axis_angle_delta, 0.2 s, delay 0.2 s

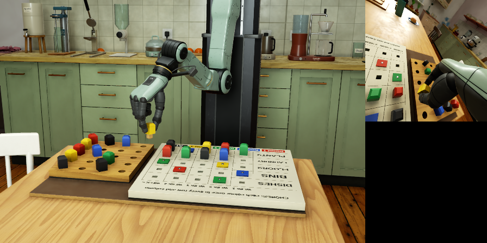R 562 -163 122, 1 -1 -100, 86 -52 2, 9, tips 19 35 148, 21 74 150, 9 53 77, -13 50 68. Camera 1775 248 463, -94 -23 -25, -24 97 1

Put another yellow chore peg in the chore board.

position: -0.2 10.1 -0.1; rotation: 0.03 0.01 1.00 12.1; gripper: 0.0; thumb: 0.2 1.5 -0.4; index: 0.2 -1.4 -0.5; middle: 0.0 0.0 -0.1; ring: 0.0 0.1 -0.1
